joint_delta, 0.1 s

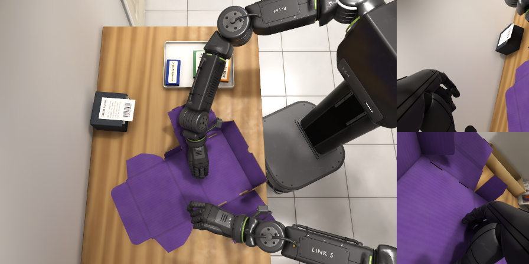R joints 73 26 -96 68 107 -40 -44, 579 -45 14, 2 2 -100, 29 96 2, 78, tips 13 -6 105, 18 84 105, 3 85 105, -10 85 102, -24 85 88. L joints 109 38 -125 88 22 -3 57, 674 115 228, 60 -11 -79, -40 82 -41, 30, tips 13 -10 91, 13 -68 91, 5 -37 63, -9 -33 56, -18 -33 50. Torso joints 771. Base. Camera 666 109 1056, -11 -24 -96, -90 43 0

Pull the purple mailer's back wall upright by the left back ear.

R494487495478500492496501t500502501i500501500m498504501r500499500l500500500 L468453533442661389269499t500500500i500500500m500501500r500500500l500500500 B500500500
